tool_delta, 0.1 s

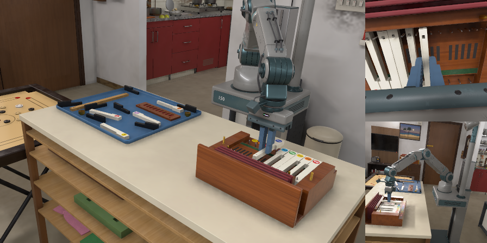R 255 440 861, 0 100 -1, -73 1 68, 10. Base. Camera 551, 2 39 92, 100 -4 0

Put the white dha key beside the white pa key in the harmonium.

R500500506500500500490 B500500500
